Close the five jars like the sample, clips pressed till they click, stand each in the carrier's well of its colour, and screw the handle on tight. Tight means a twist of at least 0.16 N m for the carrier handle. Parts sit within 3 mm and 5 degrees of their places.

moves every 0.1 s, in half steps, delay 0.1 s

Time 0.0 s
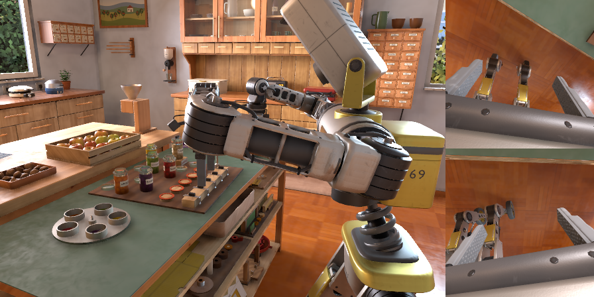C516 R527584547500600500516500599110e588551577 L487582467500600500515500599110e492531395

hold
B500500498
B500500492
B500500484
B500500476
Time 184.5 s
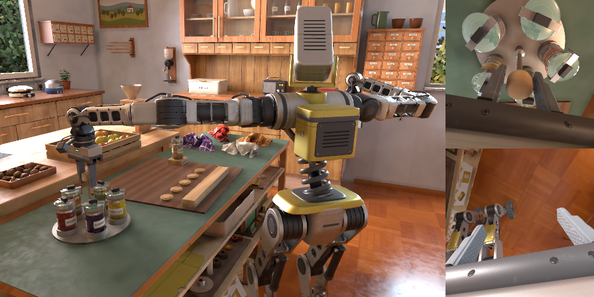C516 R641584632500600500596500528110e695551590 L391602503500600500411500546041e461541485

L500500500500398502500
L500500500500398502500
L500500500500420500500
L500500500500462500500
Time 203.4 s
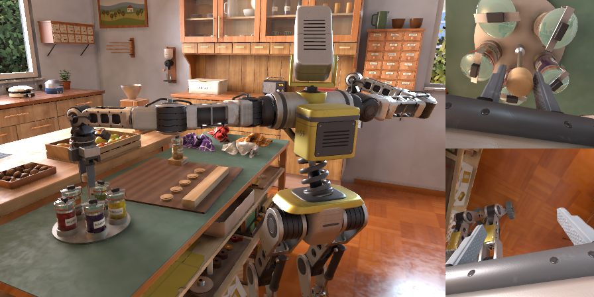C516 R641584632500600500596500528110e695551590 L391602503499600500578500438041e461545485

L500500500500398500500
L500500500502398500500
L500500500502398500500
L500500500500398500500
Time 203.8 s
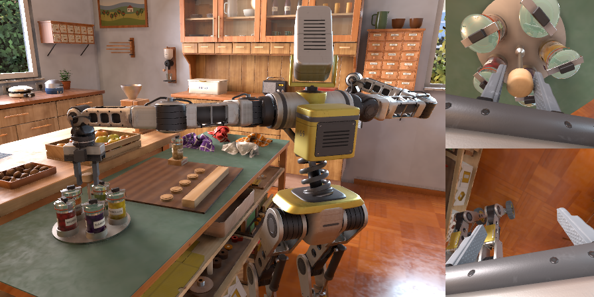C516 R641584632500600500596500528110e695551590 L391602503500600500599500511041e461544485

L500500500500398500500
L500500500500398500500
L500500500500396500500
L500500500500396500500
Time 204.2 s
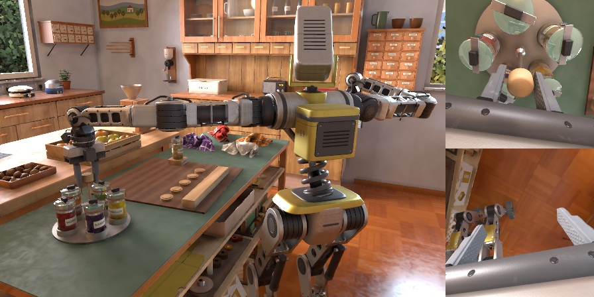C516 R641584632500600500596500528110e695551590 L391602503500600500563500578041e461543485

L500500500500398500500
L500500500500398502500
L500500500500398502500
L500500500502398500500e502506498
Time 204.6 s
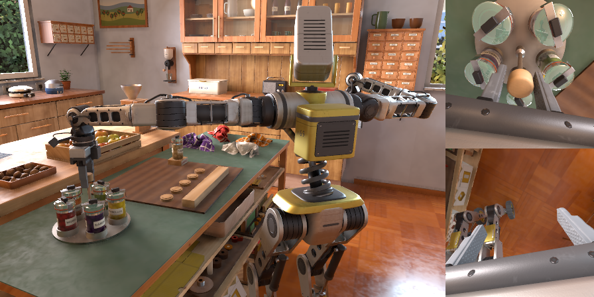C516 R641584632500600500596500528110e695551590 L391603503500600499489501599041e461542485

L500500500502398500500
L500500500500398500500
L500498500500398500500
L500500502500398500500
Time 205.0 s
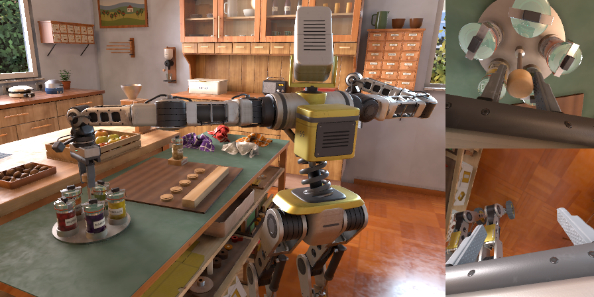C516 R641584632500600500596500528110e695551590 L391602503500600500422500563041e461542485

L500500500500398500500
L500500500500398502500
L500500500500398502500
L500500500502420500500
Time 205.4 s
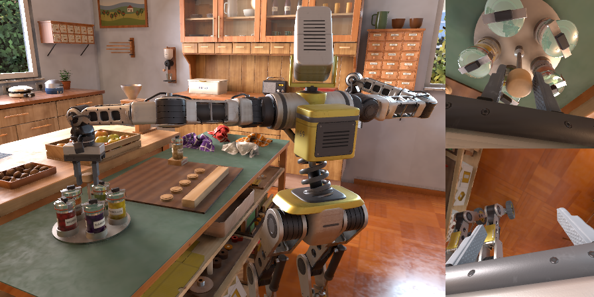C516 R641584632500600500596500528110e695551590 L391602503500600499401500490041e461541485

L500500500500462500500
hold
L500500500500500500500
L500500500500500500479
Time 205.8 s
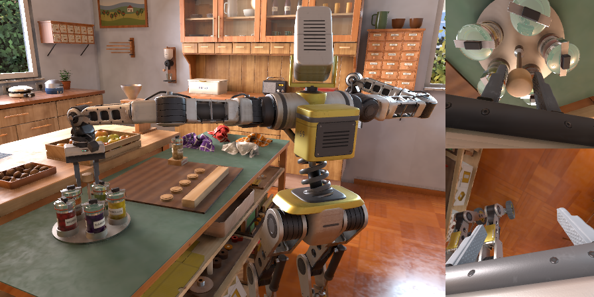C516 R641584632500600500596500528110e695551590 L391602503500600499411499455041e461540486

hold
hold
hold
L500500500500524500500
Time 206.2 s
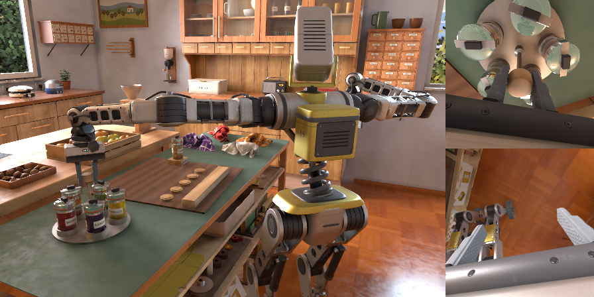C516 R641584632500600500596500528110e695551590 L391602503500600499411499455032e461540486

L500500500500566500500
L500500500500594500500
L500500500500602500500
L500500500500602500500
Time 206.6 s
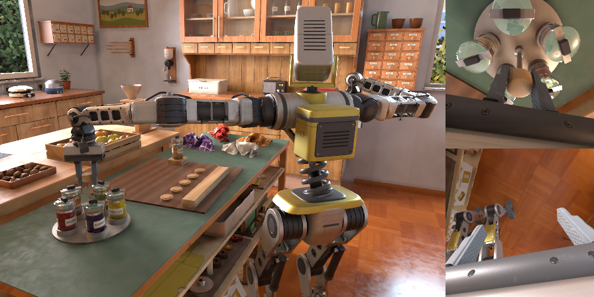C516 R641584632500600500596500528110e695551590 L391602503499600500400499496032e461541485

L500500500500602500500
L500500500500602498500
L500500498498602498500
L500500498498602500500
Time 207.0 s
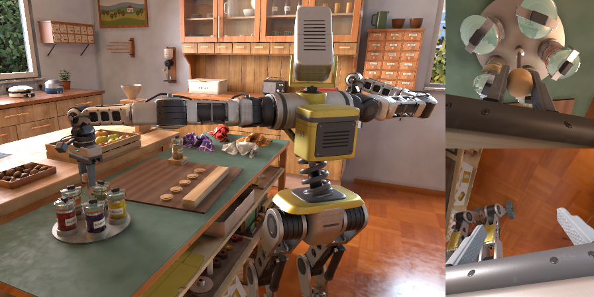C516 R641584632500600500596500528110e695551590 L391602503500600500426500567032e461542485

L500500498498602500500
L500500498498604500500
L500500498498604500500
L500500498498602500500
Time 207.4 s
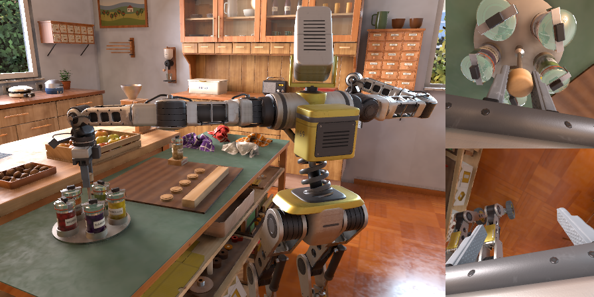C516 R641584632500600500596500528110e695551590 L391602503500600501496499600032e461542485

L500500498498602500500
L500500498498602500500
L500500498498602502500
L500500498498602502500
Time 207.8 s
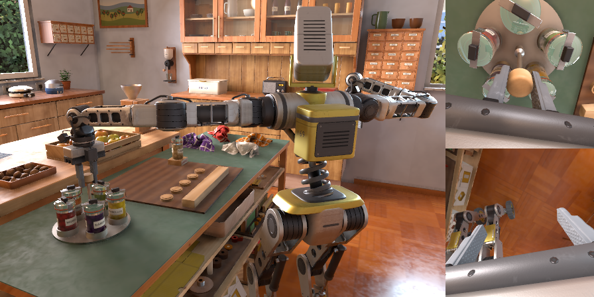C516 R641584632500600500596500528110e695551590 L391603503500600501567499574032e461543485

L498500498498602502500
L498500498498604502500
L498498498498604502500
L498498498498602502500e500508498
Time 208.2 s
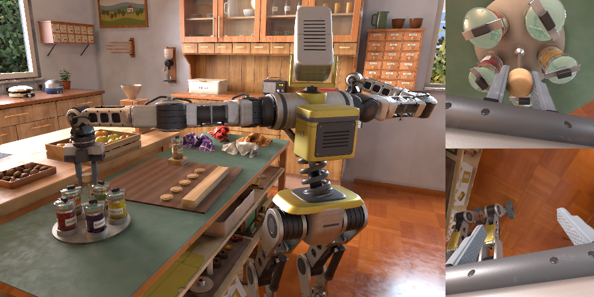C516 R641584632500600500596500528110e695551590 L391603503500600500600500505032e461544485

L500498498500602502500
L500498498500602502500
L498498498500602500500
L498498498500604500500
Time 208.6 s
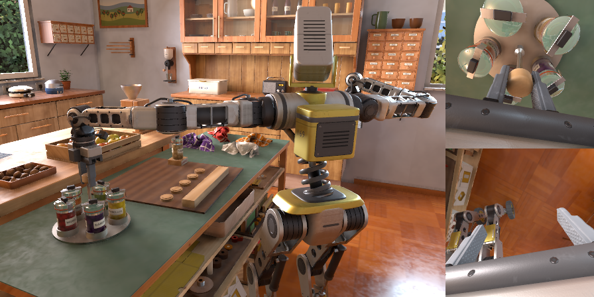C516 R641584632500600500596500528110e695551590 L391603503500600500574500433032e461545485

L500498500500606500500
L504500500500584500500
L502500500500542500500
hold
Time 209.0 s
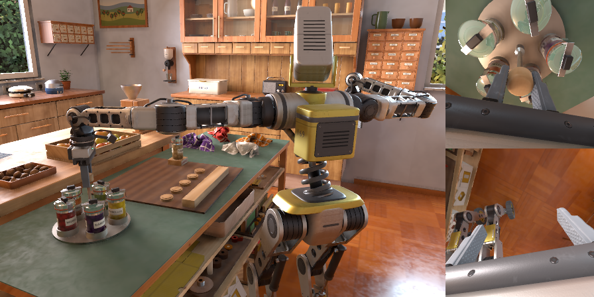C516 R641584632500600500596500528110e695551590 L391602503500600500511500401033e461545485

hold
L502500498500504500515
hold
hold
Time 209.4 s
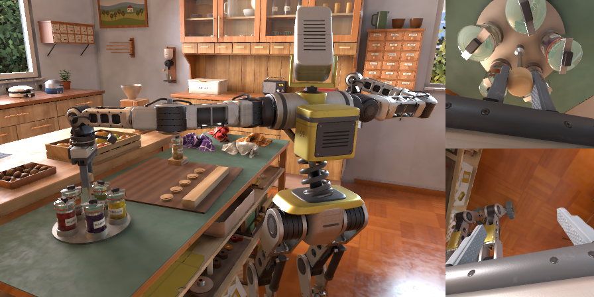C516 R641584632500600500596500528110e695551590 L391602503500600500509500400034e461545485

L500500502
hold
hold
hold
L500470500
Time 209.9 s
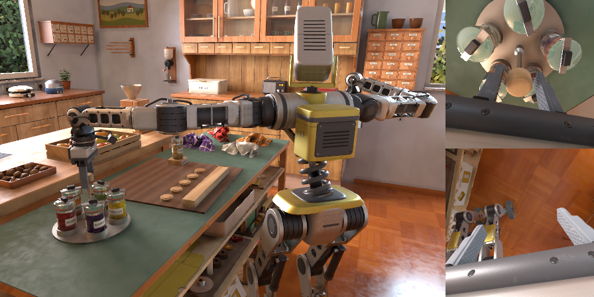C516 R641584632500600500596500528110e695551590 L391602503500600500508500400047e461545485

L500442500500498500500
L503436490500488500500
L504444482500478500540
L504458476500470500540
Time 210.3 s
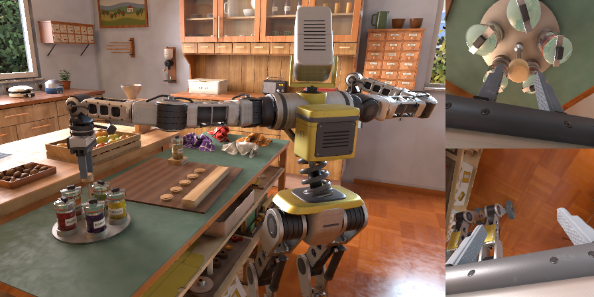C516 R641584632500600500596500528110e695551590 L392593502500600500512500401047e462543485

L505472472500464500540
L505480470500462500522
L505482470500464500500
L505484470500464500500
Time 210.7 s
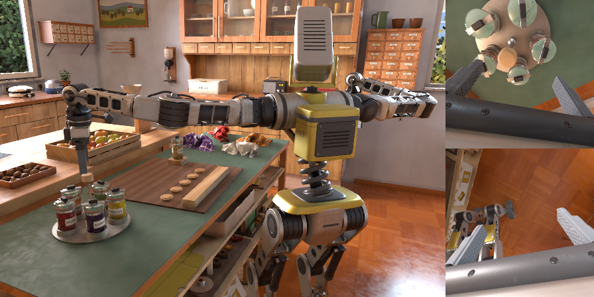C516 R641584632500600500596500528110e695551590 L393585496500600500537500407109e463540483

L507484470500462500500
L507484470500462500500
L505484470500464500500
L505484470500464500500
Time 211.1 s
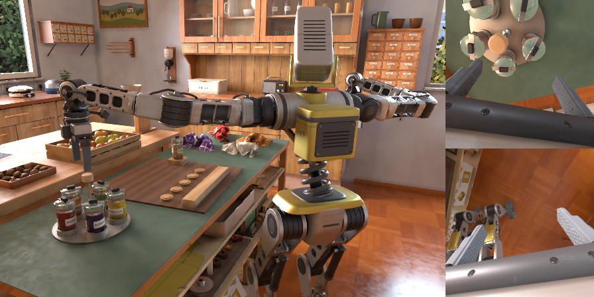C516 R641584632500600500596500528110e695551590 L394582490499600500562500421109e465539482

L505484470500464500500
L507484470500464500500
L504484474500466500500
L501490484500480500500
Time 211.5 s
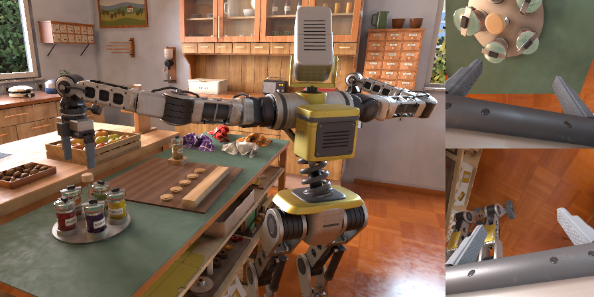C516 R641584632500600500596500528110e695551590 L395578483499600500581500442109e466537480

hold
hold
hold
hold
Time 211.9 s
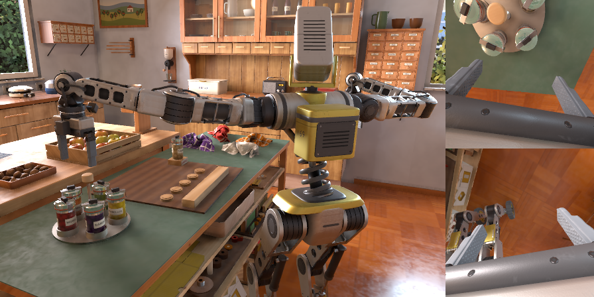C516 R641584632500600500596500528110e695551590 L395577481499600500586501449109e466537481

hold
hold
hold
hold
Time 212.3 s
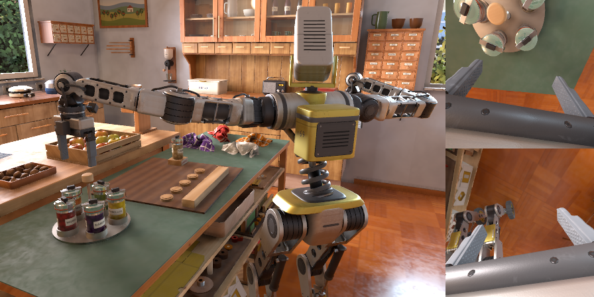C516 R641584632500600500596500528110e695551590 L395577481499600500586500449109e466537481

hold
hold
hold
hold
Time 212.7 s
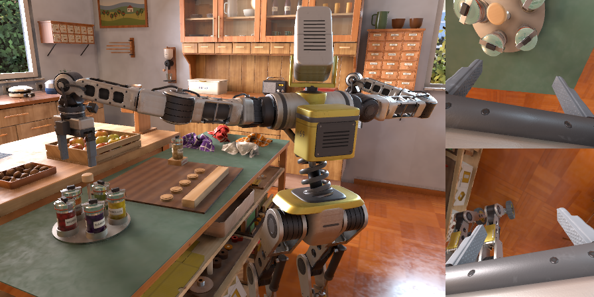C516 R641584632500600500596500528110e695551590 L395577481499600500586500449109e466537481

done
